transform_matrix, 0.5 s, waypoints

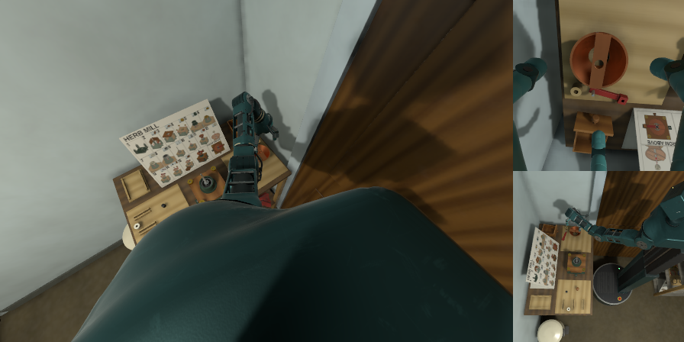R 499 -333 973, 0 0 -100, 40 92 0, 119, tips 0 -68 153, 59 34 153, -58 34 153. Base. Camera 83 -35 1651, 38 -25 -89, -55 -84 0
matrix: -0.916 0.400 -0.001 0.499 0.400 0.916 -0.001 -0.333 0.001 -0.001 -1.000 0.973; gripper: 0.119; thumb: 0.000 -0.068 0.153; index: 0.059 0.034 0.153; middle: -0.058 0.034 0.153
base: 0.000 0.000 0.000

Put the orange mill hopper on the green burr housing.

matrix: -0.915 0.404 0.001 0.499 0.404 0.915 0.002 -0.332 0.000 0.003 -1.000 0.871; thumb: 0.000 -0.067 0.153; index: 0.058 0.034 0.152; middle: -0.058 0.034 0.152
